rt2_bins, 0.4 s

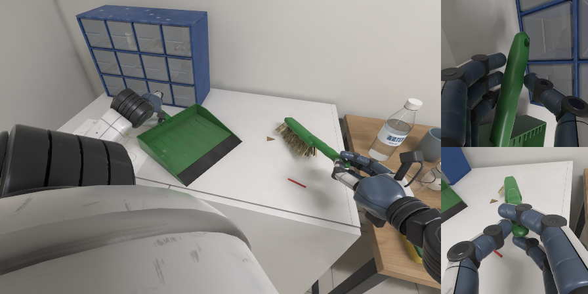R 599 219 893, 35 89 -28, 91 -40 -14, 16, tips 0 -11 144, 23 -8 141, 0 22 147, -23 3 147. L 320 727 839, 38 73 -56, 60 26 75, 21, tips 0 20 144, 23 -18 146, 0 -19 146, -23 -12 146. Camera 189 71 1264, 36 63 -69, 86 -50 0

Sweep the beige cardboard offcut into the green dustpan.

0 128 128 129 128 128 128 253 128 128 128 128 128 128 128 128 128 128 128 128 128 128 128 128 128 128 241 128 128 128 128 128 128 128 128 128 128 128 128
